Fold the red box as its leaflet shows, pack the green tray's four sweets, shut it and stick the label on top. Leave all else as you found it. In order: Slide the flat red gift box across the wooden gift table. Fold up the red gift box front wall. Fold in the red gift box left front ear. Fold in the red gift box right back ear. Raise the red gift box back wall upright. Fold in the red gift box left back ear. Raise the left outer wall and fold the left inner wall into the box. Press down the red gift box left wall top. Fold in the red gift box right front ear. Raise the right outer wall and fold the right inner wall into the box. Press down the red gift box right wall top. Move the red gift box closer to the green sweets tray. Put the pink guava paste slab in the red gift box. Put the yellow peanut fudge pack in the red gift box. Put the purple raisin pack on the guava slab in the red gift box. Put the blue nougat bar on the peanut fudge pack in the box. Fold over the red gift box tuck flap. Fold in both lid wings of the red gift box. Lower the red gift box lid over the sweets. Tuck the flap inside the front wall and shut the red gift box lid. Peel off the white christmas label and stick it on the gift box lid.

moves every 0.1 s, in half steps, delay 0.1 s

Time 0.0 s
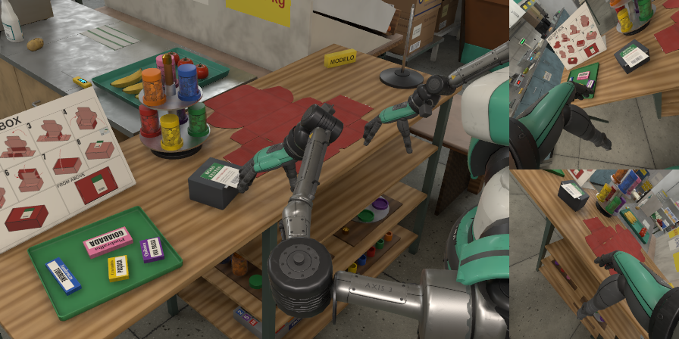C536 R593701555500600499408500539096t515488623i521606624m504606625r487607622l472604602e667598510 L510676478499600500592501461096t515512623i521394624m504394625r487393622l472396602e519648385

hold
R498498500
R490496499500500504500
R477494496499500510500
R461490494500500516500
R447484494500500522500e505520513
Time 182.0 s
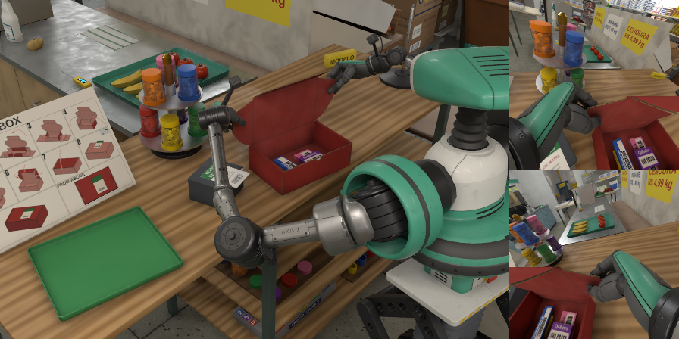C536 R558687616432564464453500588003t515536625i521552626m504556625r488557622l473557610e671685569 L490687570558564551566500425005t515466624i521448626m504444625r487446622l473440610e495691450

R503500494500518500500t500507497i500496498m500499499r500499499l500494500 L506498495500482500500t500499500m500501500r500501500l500506499
R503500494500524500500t502522491i499489495m500496497r500496498 L507500493498476500500t502487495i499507497m500503498r501503499l500507499
R505500491500528500500t504533483i499483492m500493495r501495498 L509502493498470500500t504473488i499514493m501506496r501505498
R505500489500532500500t505535481i498482491m501491495r501494498 L509500493500468500500t505465481i498519490m501509494r501507497
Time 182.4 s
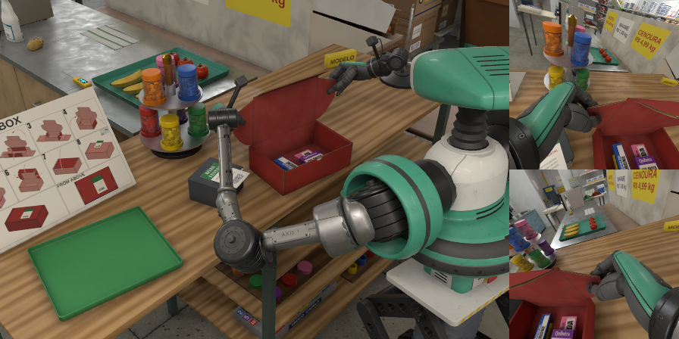C536 R558687616428564473465500594000t515538624i521550625m504554625r487556622l472550610e674684568 L490687569550564558575500434000t515464624i521450625m504447625r487446622l472448609e495692447

R507500487500534498500t505535481i499480490r501494497 L511500491500466500500t504467483i497518491
R506500481498536498500t505534482r501493497e504500500 L515500488500464498500i495518491m500509495r501507497
R506500477498538500500 L519500488500462498500t505467483i497519491
R503500475500538500500r501493497 L523502488498462500500
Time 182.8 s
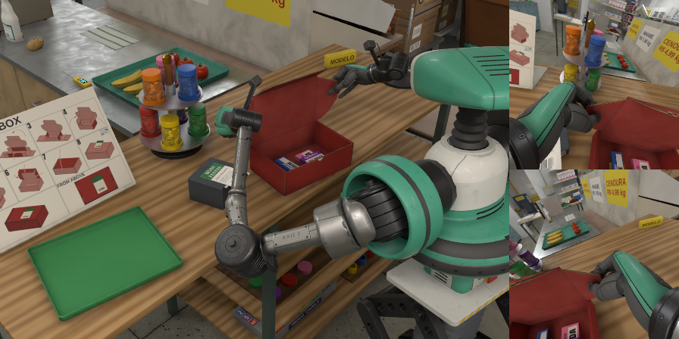C536 R559687613424564492489500599000t515539624i521550625m505553625r488556622l472549610e676684567 L492687568534564569590500455000t515461623i521450625m505448624r487446622l473451609e496694446

R501500472500538500500 L527502489498464500500e508508521
R497500470498536500500 L529502491500466498500e509508527
R493500469498532500500 L531502493500468498500
R488502467498528500500 L534502498498472498500t505468483i498521489r501507497
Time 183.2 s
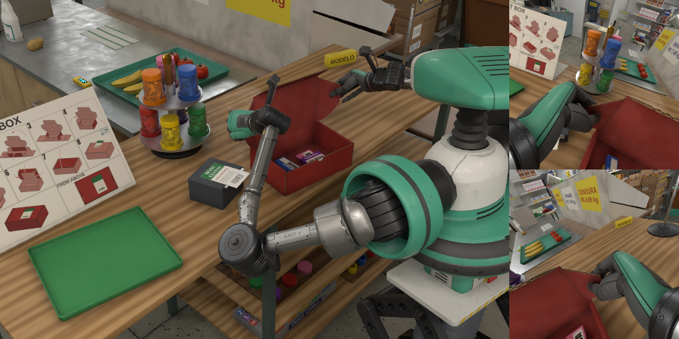C536 R560687609424564514518499598000t515540624i521551625m505553625r488555622l472549610e672687567 L496687565514564576598500482000t515461623i521450625m504448625r488447622l473451609e497696450

R484502465500524500500 L536502502498476500500
R477500468500520500500 L535502510500480500500
R471500473498514500500t504533482i497477488r500498499 L536502516500486498500i498523488m501507496r500503499
R467502473498510500500 L537502522498490498500
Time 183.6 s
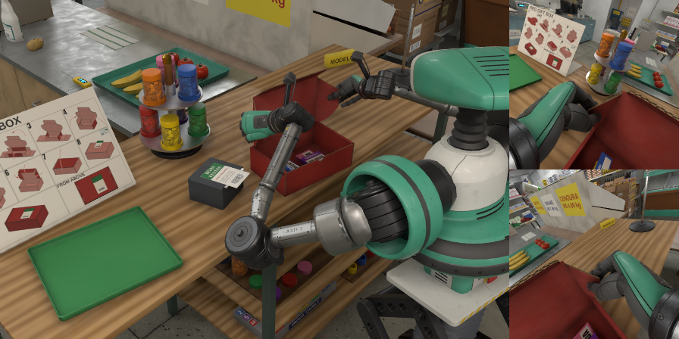C536 R559687603428563529537499593000t517540624i521553626m505552624r488551620l472549610e662690568 L502687565498563577600500502000t516461623i521448626m504449624r488451620l473451609e501698459

R465502474498508498500i497477489m499495497 L537504524498492500500i498523488m500506497
R467502477498504498500 L535504522498496498500r500501500
R470504479498498500500m500492496 L530504521i498525488m500509496
Re486496501 L526506517
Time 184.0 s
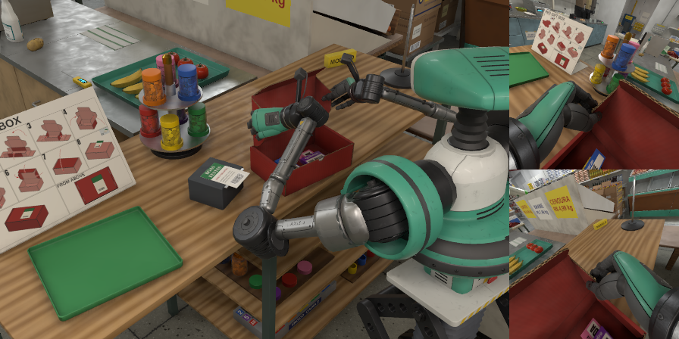C536 R555686600432564536547499588000t519542623i522557627m504553624r488550619l472549610e653691569 L506686567489564576599501513000t519459623i521443627m503447625r488453620l473451609e504699467

R481504488t500524488i498479492m501493497 L522506514t500477489i499521492m501507497
R491504495496486500500t499508497i499492498m500497499 L511506507500514496500t499492497i500508498m501503499
R500504500496482502500t498499500i499499500m499500500l500501500 L500504502500518496500t498501500i498501499m500500499r500499500l500499500e485498473
R506500503498480502500t496498500i497499499m499501499r500502500l500502500 L493502495500520498500t496502500i495500499m500498500r500498500l500498500
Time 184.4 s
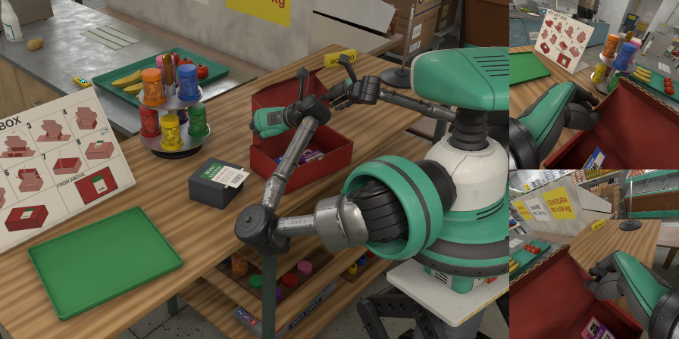C536 R554687600433564537547499588000t523542623i526559628m504553625r488550619l472549610e652690569 L506687568489564576599501513000t522458623i526441628m503448625r488454620l473451609e505699468

R517500508500480500500t498498500i499502500m500502499r500503500l500503500 L489502487500520500500t498502500i498500499m500498499r500497500l500497500
R518498502500478502500t499498500i499501499m500503500r500503500l500503500 L492500483502522500500t499503500i499499500m500497500r500497500l500497500
R517496494500476504500t499494500i499505498m500506500r500506501l499507500 L498494480504524498500t499506500i499495499m500493500r500492501l500494500
R519492488500472504500t497488501i499511498m500511500r500513502l500517500 L504490477504528498500t498513501i500487499m500489500r500486501l499486500
